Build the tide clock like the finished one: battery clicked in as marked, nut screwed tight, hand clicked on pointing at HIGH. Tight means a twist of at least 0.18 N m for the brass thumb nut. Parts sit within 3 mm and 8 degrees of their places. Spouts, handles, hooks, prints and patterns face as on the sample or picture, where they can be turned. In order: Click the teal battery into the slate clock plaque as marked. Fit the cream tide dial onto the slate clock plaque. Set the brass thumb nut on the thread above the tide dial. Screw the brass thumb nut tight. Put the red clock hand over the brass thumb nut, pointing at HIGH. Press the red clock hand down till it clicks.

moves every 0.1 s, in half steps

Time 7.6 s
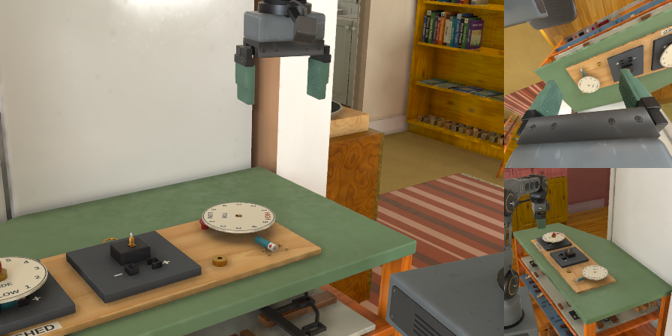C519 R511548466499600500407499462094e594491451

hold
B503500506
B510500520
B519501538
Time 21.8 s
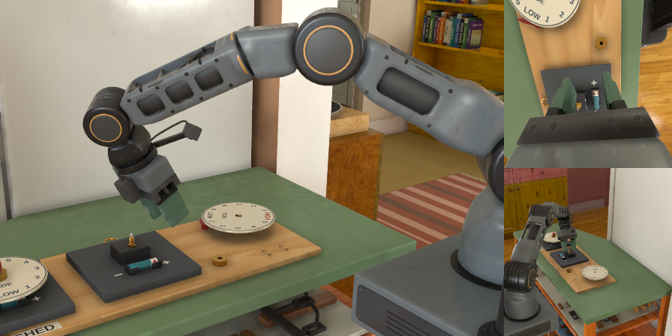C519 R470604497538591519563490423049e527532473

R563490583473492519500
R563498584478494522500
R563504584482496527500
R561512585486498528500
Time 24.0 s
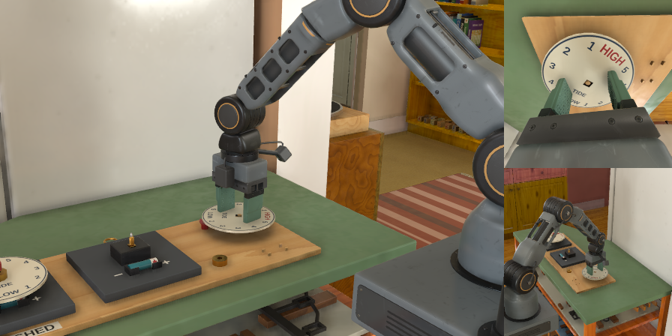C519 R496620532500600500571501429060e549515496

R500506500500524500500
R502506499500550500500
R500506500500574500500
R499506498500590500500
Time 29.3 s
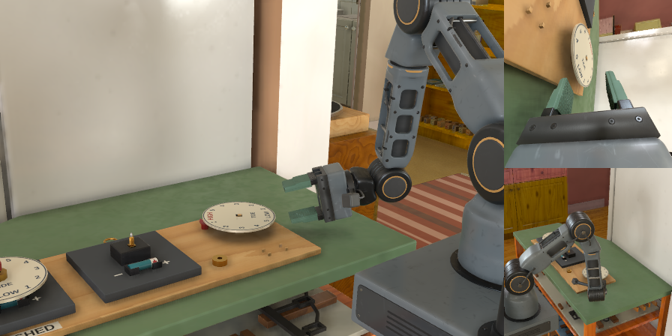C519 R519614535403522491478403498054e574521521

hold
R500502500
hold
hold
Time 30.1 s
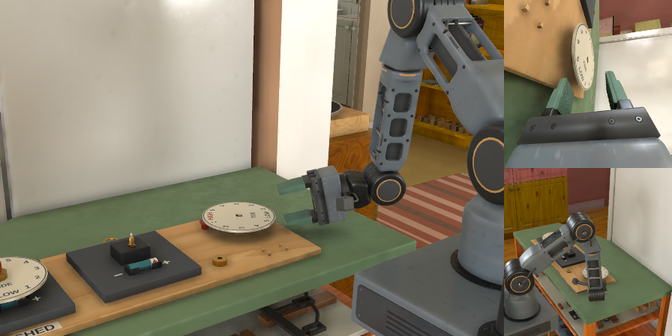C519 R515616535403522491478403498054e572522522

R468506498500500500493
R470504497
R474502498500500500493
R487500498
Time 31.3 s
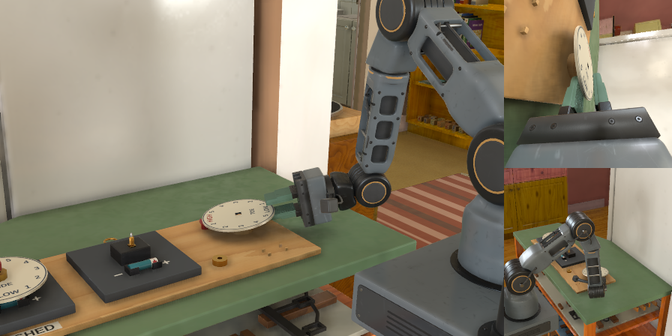C519 R509617534403522491478403498019e567524520

R500500500500500500493
hold
R500500500500500500495
hold
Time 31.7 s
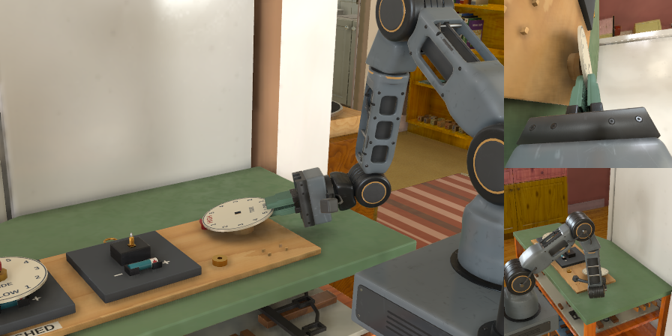C519 R509617534403522491478403498005e567524520

R500500500500500500497
hold
hold
hold
R500488500
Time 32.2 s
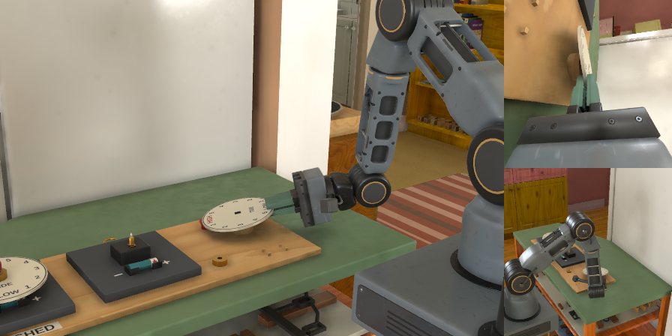C519 R509617534403522491478402498003e567524520

R494476496500504500500
R478468478499514503500
R459466457499526504500
R443466443501534504500
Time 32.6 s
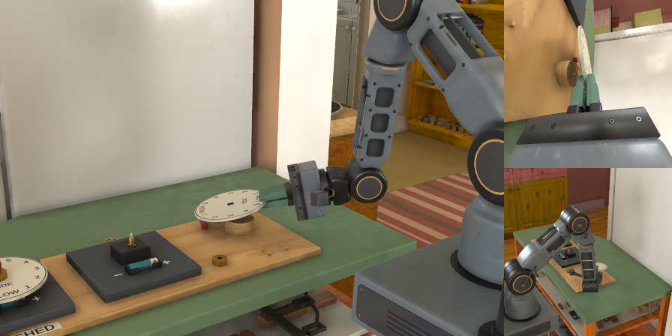C519 R506611531402521499479402500003e563518513

R438468434505534503500
R437474430511532503500
R435482429514532504500
R435490429516530503500
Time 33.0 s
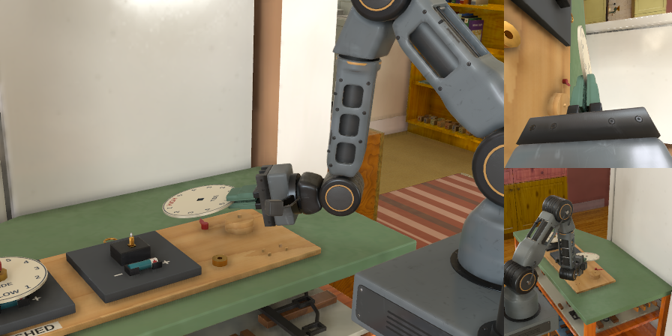C519 R490605514405517527482402499003e550513493

R435494429516530503500
R435496431515532506500
R438500432513534508500
R443504436509534510500
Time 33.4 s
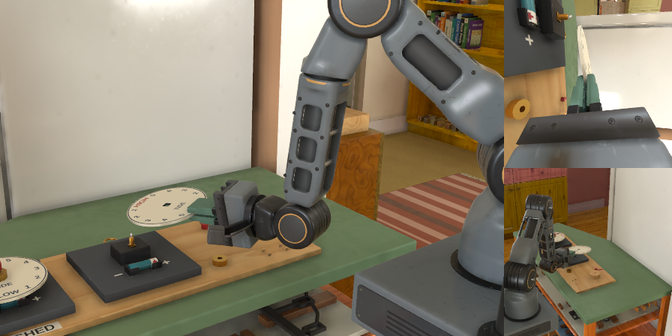C519 R476604498414509550485401492003e537517471

R449506441504534511500
R456506449500534513500
R462506454498534513500
R465508459494534515500
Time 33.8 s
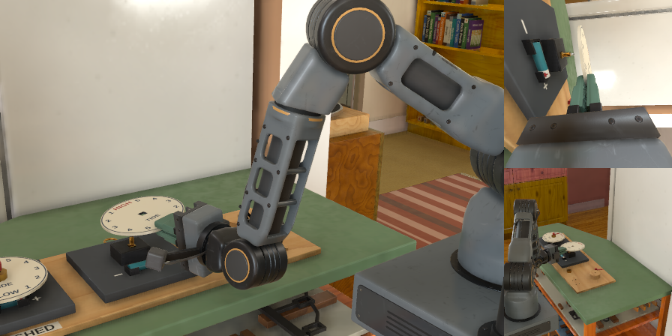C519 R465605486430502571492400495003e531526455

R470508461492530513500
R478506471490522509500
R488504483494514506500
R494504494497506503500
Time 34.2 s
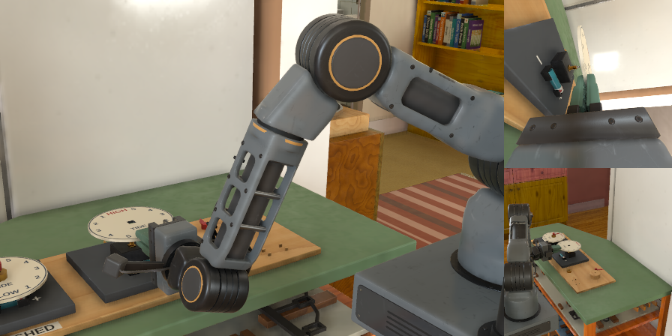C519 R460607479443502582499400502003e528532448

hold
R501502502
hold
hold
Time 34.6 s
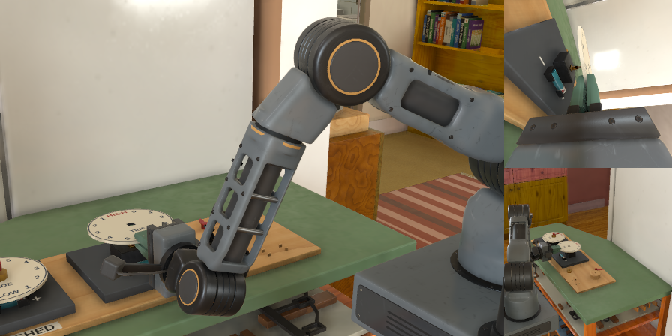C519 R460608479444502582500400502003e528533448

hold
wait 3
R500506500501502502500
R500516500
R500520500
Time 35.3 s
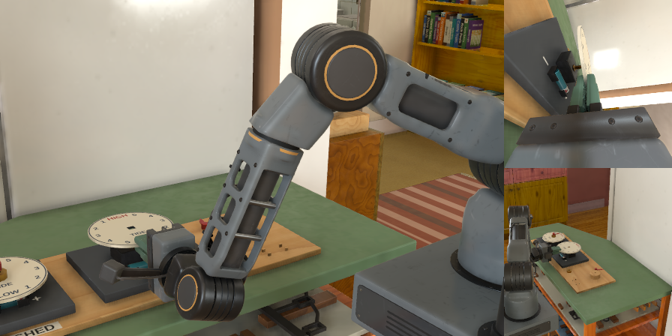C519 R460610479444502583500400502003e527534447

R500520500
R500520500
R500520500
R500518500
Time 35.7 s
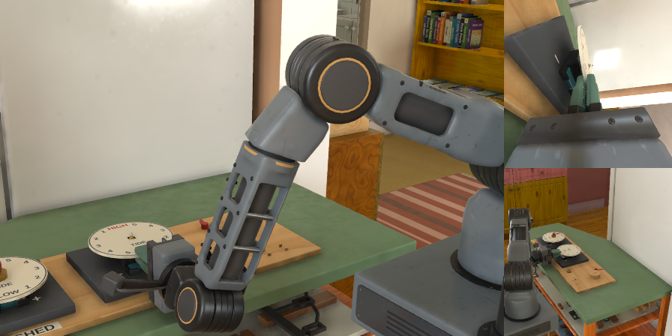C519 R460614479444501583500400502003e525538447

R500516500
R500510500
R500506500
R501504502
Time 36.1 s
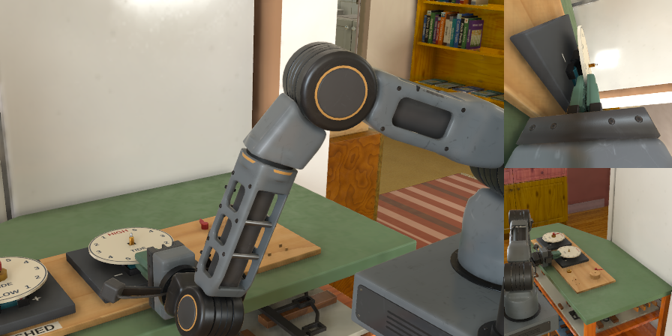C519 R460616479444501583500400502003e525540447

R499502503
hold
R501502502
hold
hold
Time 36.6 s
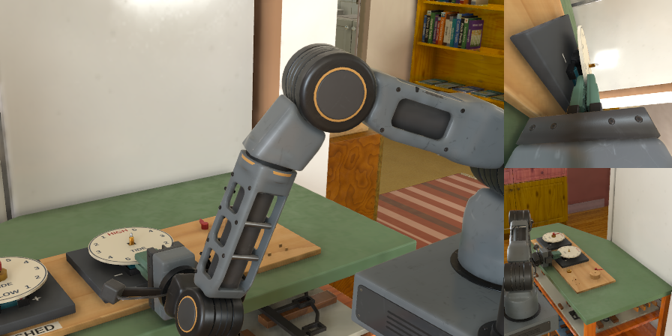C519 R460617480444501583501400501003e524541447

R501500502
R501500502497500499510
R501500502497500499507
hold
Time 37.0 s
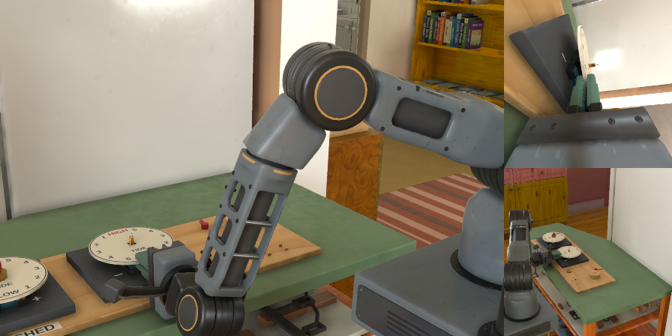C519 R460617480444502583500400502008e524540447

hold
hold
hold
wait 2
R508500491
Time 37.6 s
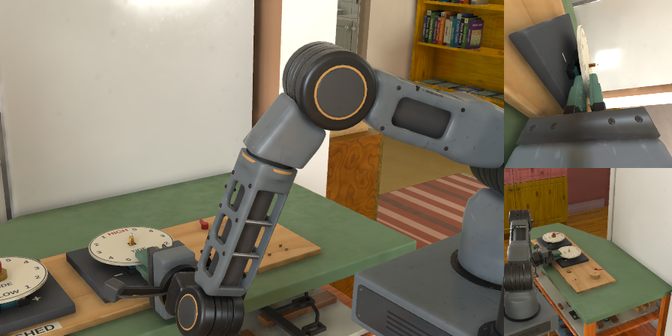C519 R460617480444502583500400502010e524540447

R515498480500500500540
R522496472496494493540
R527496468491486486540
R525494479486482482540
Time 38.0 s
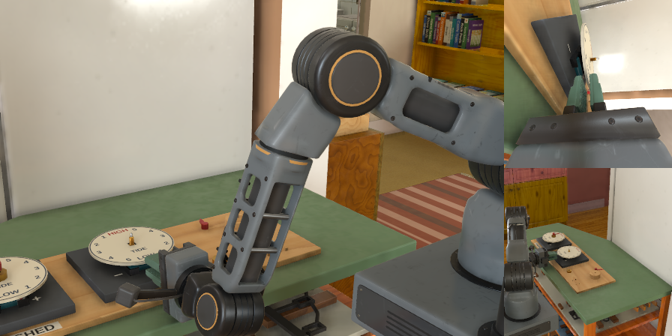C519 R465616474439510578493400507015e527535444

R517494494482480478540
R513494506482478478535
R510494511482478478500
R510494511480478477500
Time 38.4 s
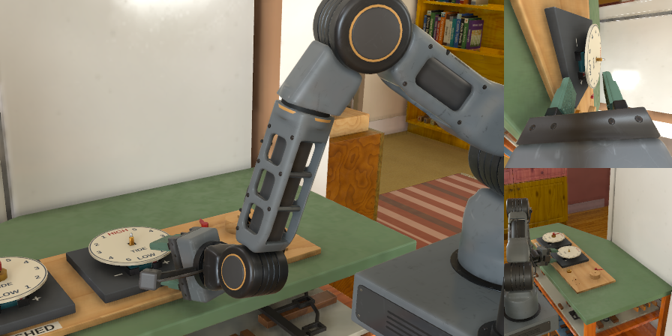C519 R468615475430531565474405517051e534523449

R511494513480478477500
R511494515480478477500
R511494515482480476500
R514496517482480476500
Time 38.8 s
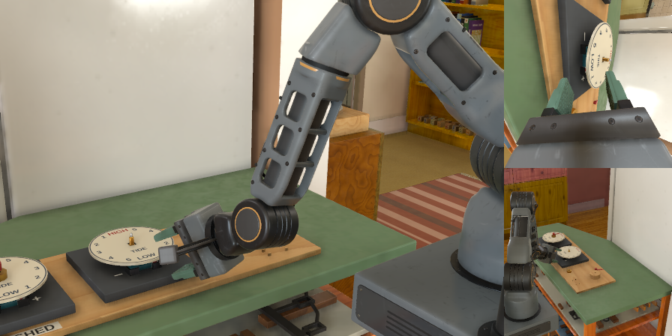C519 R470613478428551547455414524054e541513457

R514498517482478476500
R516500518484478476500
R516500518486478475500
R516502518487478473500
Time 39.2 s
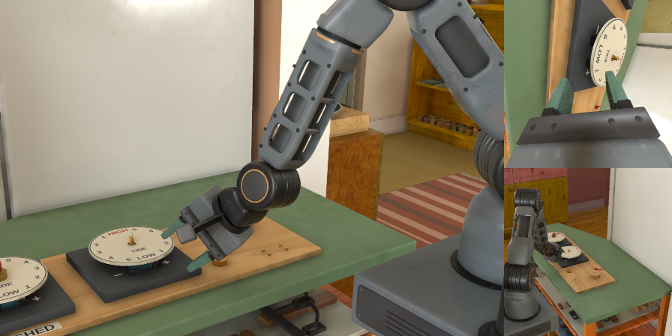C519 R474613482433569528435428524054e548506465

R517502520489478472500
R517504520491478473500
R519506519493478473500
R519506519494478470500
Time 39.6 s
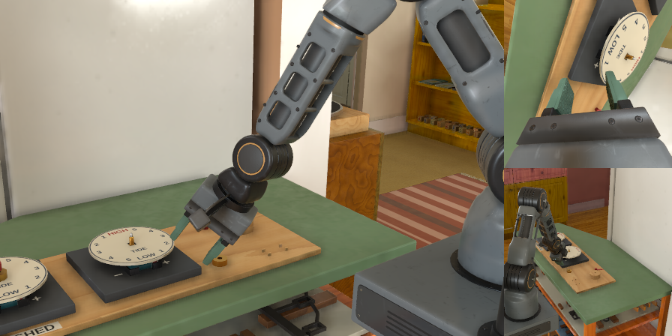C519 R478614486446583514418444515054e552504470

R519506519495478472500
R517506520495476472500
R518508517495476472500
R518510517497478472500
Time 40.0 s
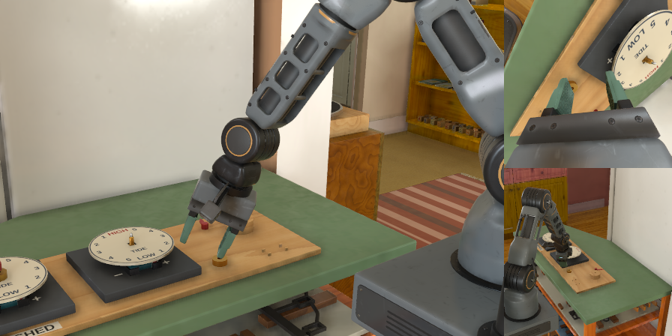C519 R482616490464593503407464501054e553504474

R518508517499478471500
R516508518501478470500
R516508518501478472500
R516508518501480472500
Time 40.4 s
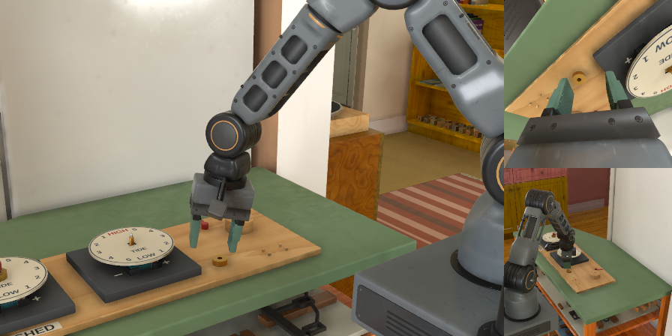C519 R486618494485599499402485484054e550507477

R516508516501480472500
R513504513503484478500
R509502508504490486500
R503502503
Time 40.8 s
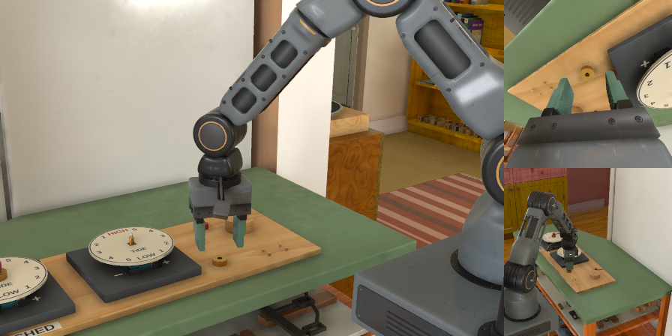C519 R488619497499600501403499474054e547510479

R500504500
hold
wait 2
R500502500
hold
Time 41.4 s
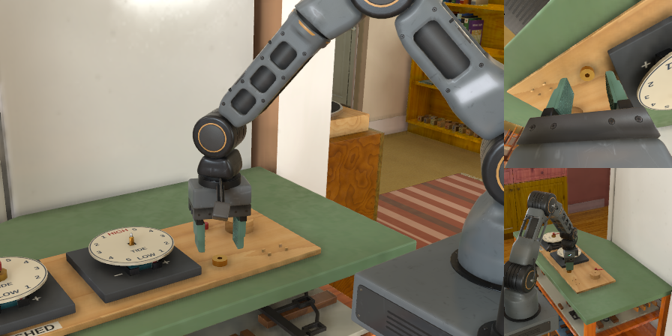C519 R488619497499600501403499474054e546510479

hold
hold
R500506500499500498496
R501514502
R501524502
